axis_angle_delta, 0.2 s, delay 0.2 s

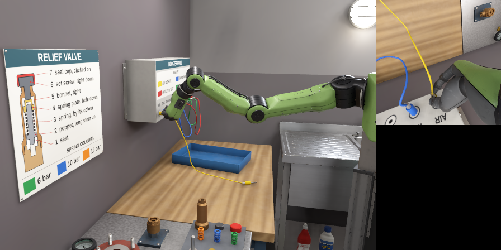R 455 -750 345, -25 -92 -31, 49 16 -86, 2, tips 20 34 124, 25 56 126, 7 45 63, -10 43 55. Base. Camera 1434 190 599, -75 -63 -22, -64 76 1

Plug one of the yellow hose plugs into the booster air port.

position: 0.9 0.0 0.3; rotation: 0.42 -0.91 -0.01 2.6; gripper: 1.3; thumb: -0.4 -0.7 0.0; index: -0.6 1.1 0.0; middle: 0.0 -0.2 0.8; ring: 0.0 -0.3 0.7
base: 0.0 0.0 0.0
